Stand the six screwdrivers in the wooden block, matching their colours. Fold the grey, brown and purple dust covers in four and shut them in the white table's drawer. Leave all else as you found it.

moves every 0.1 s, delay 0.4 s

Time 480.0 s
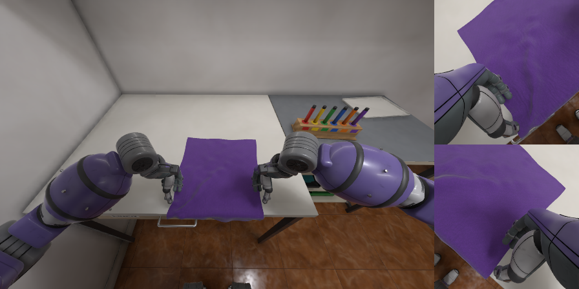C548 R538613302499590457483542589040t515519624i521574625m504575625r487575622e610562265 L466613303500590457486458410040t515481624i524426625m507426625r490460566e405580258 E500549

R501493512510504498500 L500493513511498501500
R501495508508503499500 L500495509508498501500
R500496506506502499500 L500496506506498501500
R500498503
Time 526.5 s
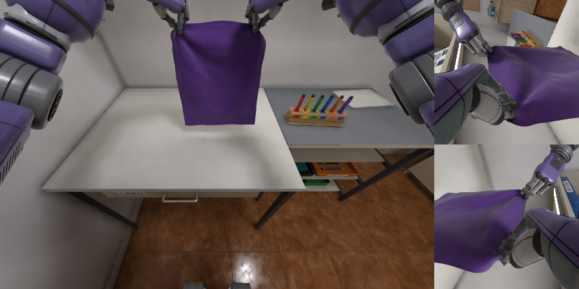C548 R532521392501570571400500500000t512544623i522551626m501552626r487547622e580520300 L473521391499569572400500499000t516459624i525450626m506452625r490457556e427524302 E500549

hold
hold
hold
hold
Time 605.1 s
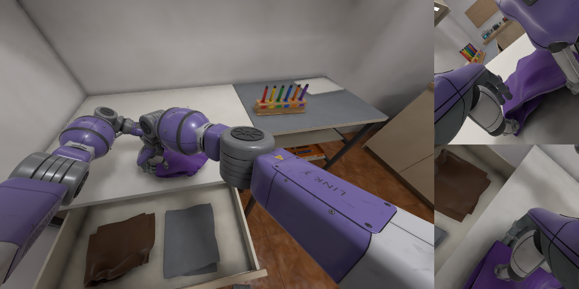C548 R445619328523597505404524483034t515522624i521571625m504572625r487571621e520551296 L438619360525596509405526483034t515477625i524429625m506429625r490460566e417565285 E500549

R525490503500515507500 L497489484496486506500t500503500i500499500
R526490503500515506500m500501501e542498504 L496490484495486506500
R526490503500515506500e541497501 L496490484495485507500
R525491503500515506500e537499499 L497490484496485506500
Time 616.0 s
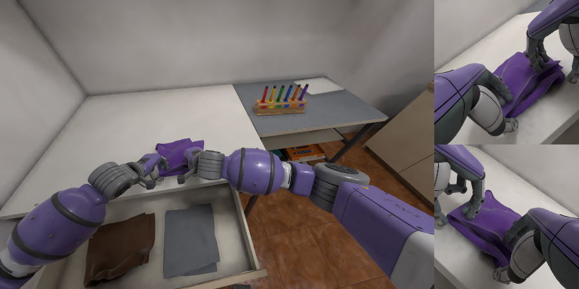C548 R476624331484598507459487590048t515515625i521578625m504578626r487579621e568575287 L449624325511599512496512401030t515476624i524431625m506431625r490460566e400584233 E500549

hold
Rt500501500r500499500 L500501500
R500501500 L500502500
R499502500 L500502500
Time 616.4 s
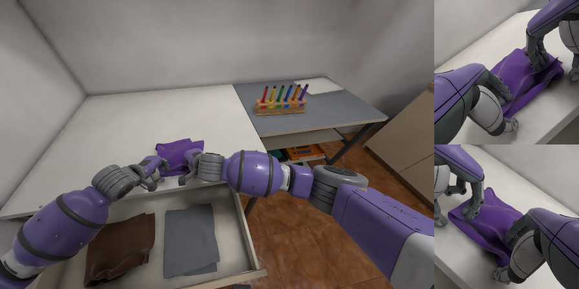C548 R476625331484598508459486590048t515515625i521578625m504578626r487579621e568575287 L449625325511599512496512401030t515476624i524431625m506431625r490460566e400584232 E500549

R499503500 L501502500
Rt501506500i500495500m500494500r500495500 L501502500t500495500i500505500m500505500
L500502500
R500503501i500495500m500494500r500495500 Li500505500m500505500
Rt501505500i500495500m500494500r500495500 Lt500496500i500505500m500505500
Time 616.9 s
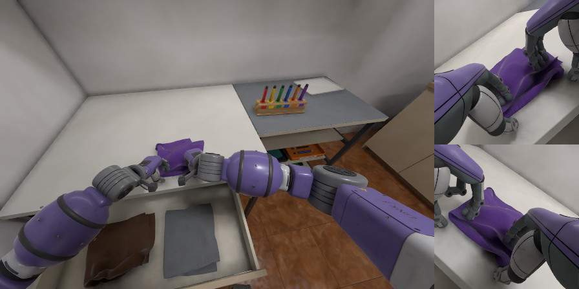C548 R476625331484598508459486590048t514515625i521578625m504578626r488578621e567576287 L449626325511599512496513401030t515476624i524431625m506431625r490460566e401585232 E500549

R501502501t501505500i500495500m500494500r500495500 Lt500496500i500505500m500505500
Rt500505500i500495500m500494500r500495500 Li500505500m500505500
Rt500505500i500495500m500494500r500495500 Lt500496500i500505500m500505500
Rt500505500i500495500m500494500r500495500 Lt500496500i500505500m500505500
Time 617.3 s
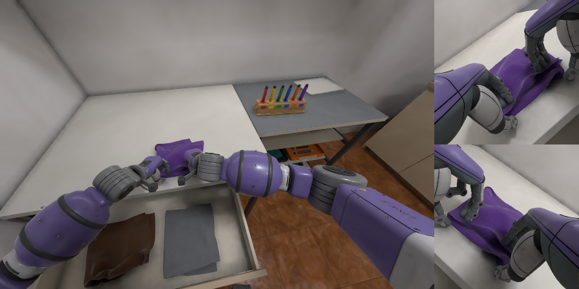C548 R476625331484598507459487590037t515520625i521572625m504571626r488572622e567576287 L449626325511599512496512401020t515471624i524436625m506436625r490460566e401585232 E500549

R500502500t500506500i500495500m500494500r500495500 Lt500496500i500505500m500505500
Rt500506500i500495500m500494500r500495500 L500502500t500496500i500506500m500506500
R500502500t500506500i500495500m500493499r500495500 L500503500t500495500i500506500m500506500
R500503500t500506500i500494500m500493499r500495500 Lt500494500i500506499m500506499
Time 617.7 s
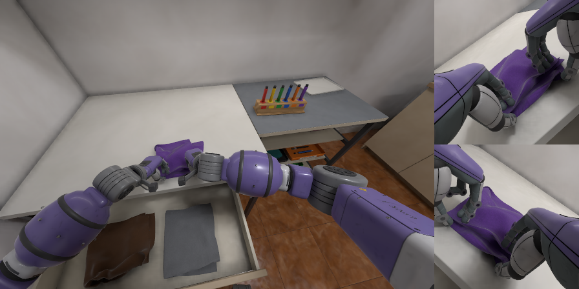C548 R476626331484598507459486590025t515525625i521566625m504564626r488566622e567576287 L449626325511599512496513401010t515466624i524443626m506441626r490460566e401585232 E500549

Rt500506499i500494499m500493499r500495500 Lt500493499i499507498m500502499
Rt500507499i500494499m500499499r500495500 L499503499t502480493i497511496m499510495r500500499
Rt500508499i500494499r500495500 Lt504464482i494518492m498519490r500500497
Rt499503500i500495500r500495500 Lt507453471i491523488m497525485
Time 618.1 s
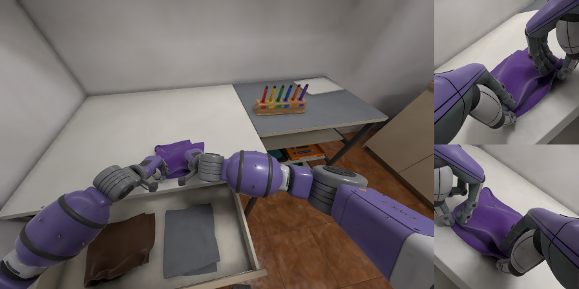C548 R476626331484598508459486590014t515531625i521561626m504558626r488559622e567576287 L449626326511599512496513401004t515466625i525448626m507445627r490460566e401585233 E500549

Ri500494500r500495500 Lr500500497
Rt500512496i499494498m500497499r500497500 Li492524487r500500497
Rt503531488i498484493m500492497
Rt505545476i498476487m501487494 Lr500500497
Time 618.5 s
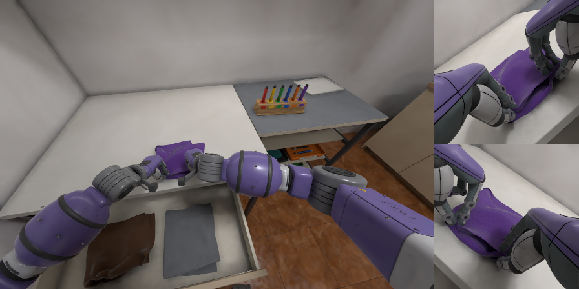C548 R475626331484598508459486590010t516533625i522557626m504558625r487554622e567576287 L449626325511599512496513401000t515461624i524450626m506448625r490460564e401585232 E500549

Rt506546472i498472485m501486493 Lr500499497
Rr500499500
Rt505539475 Lr500499497
Rt505539475 Lr500499498
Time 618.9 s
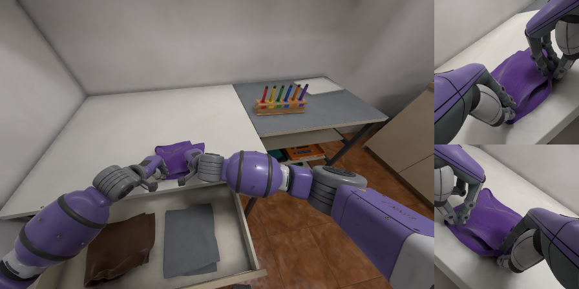C548 R475625331483598508459486590003t516539624i521557626m504556625r487551622e567576287 L449626326511599512496513401000t516461624i524450626m507449625r490460560e401585233 E500549

hold
Lr500499499
Lr500499499
R502501500 L499498500
R502494500 L499490501
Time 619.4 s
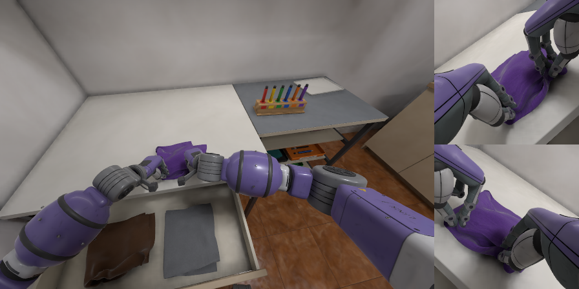C548 R475625332483598508459485590000t517542623i521558626m505555624r487550622e567576287 L449626326512599512496513401000t516461624i524450626m507449625r490458557e401585233 E500549

R501487501 L499484502
R500481502 L499481502
R500480502 L500479502
R500481502 L499479502
R500486501 L499485502
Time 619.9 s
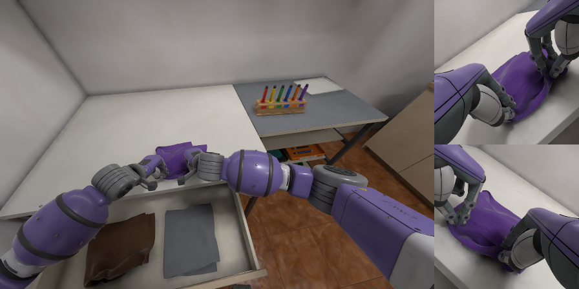C548 R476623331484598508459486590000t517542623i521558626m505556625r487550622e568575288 L449623326511599512496513401000t515459624i524450626m506450625r490457556e400584234 E500549

R500493500 L500493501
L500499500
L500500500
hold
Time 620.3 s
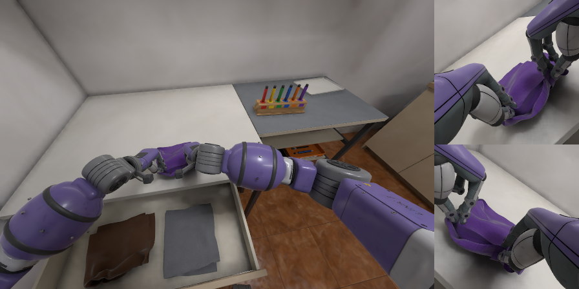C548 R475615332484598508459486590000t517542623i521558626m505556625r487550622e568572290 L449614327511599512496513401000t516459623i524450626m506451625r490457556e398581237 E500549

R500496501e501495503 L500496500
R501487501499500501500e502491505 L500488501500500499500
R501478501498501501500e502490506 L499479502499499499500
R501471502e501488508 L500471502499499498500
R501468502499501501500e501486509 L500468501499500498500
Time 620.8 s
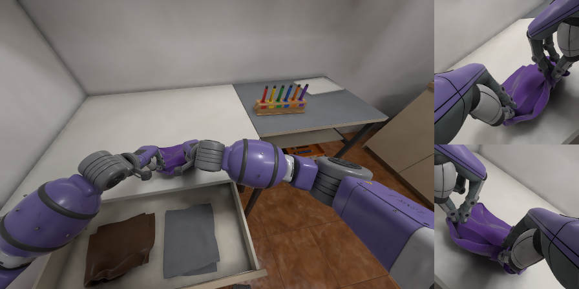C548 R475614332484598508459486590000t517542623i521558626m505556625r487550622e568571290 L449613327511599512496512401000t516459623i524450626m506450625r490457556e398581237 E500549

R501467502498501501500e501484509 L499467502499500498500
R502466502498501501500e500484508 L499467502499500498500
R501466502498501501500e499484508 L500467502499500498500
R501467501498501501500e498484508 L500468502499500498500
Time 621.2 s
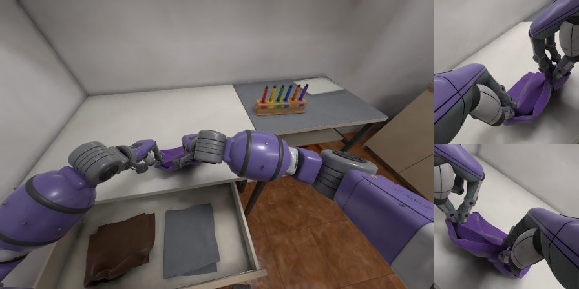C548 R476603333483598506460487591000t517542623i521558626m505556625r487550622e569566294 L449603327513598511497512401000t516459623i524450626m506450625r490457556e396578241 E500549

R501466502498501501500e498483508 L499467502499500498500
R501469502498501501500e498484508 L500469502499500499500
R501474501 L500474502499500499500
R501479501499501500500 L500480501499500499500
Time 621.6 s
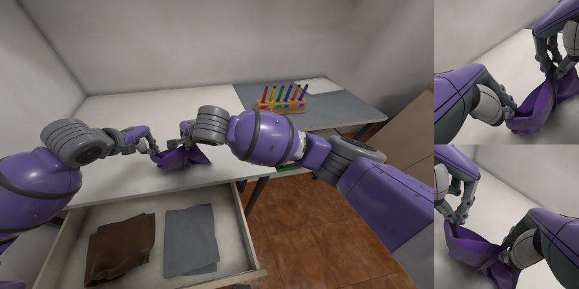C548 R476588333481598503462489592000t517542623i521558626m505556625r487550622e569559297 L449588328516598510497510401000t516459623i524450626m506450625r490457556e394574248 E500549

R500484501 L499484501499499499500
R500491501 L499490501
R501496501 L500496500
R501499500
